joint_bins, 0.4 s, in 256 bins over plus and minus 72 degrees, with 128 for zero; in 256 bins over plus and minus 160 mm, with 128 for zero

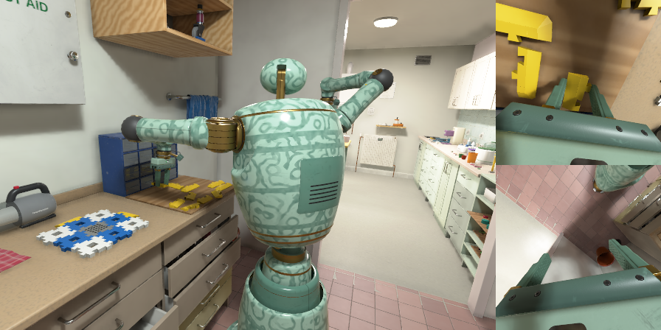R joints 35 137 -19 114 164 -99 34, 326 -468 328, 0 0 -100, 0 100 0, 110. L joints 104 50 -106 89 118 -97 102, 544 331 57, -5 10 -99, -53 84 12, 44. Torso joints 235. Base. Camera -662 593 445, 83 -50 -24, -51 -86 4

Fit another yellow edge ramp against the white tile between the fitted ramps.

128 128 128 128 128 128 128 255 129 156 128 142 125 126 120 86 128 128 128 128
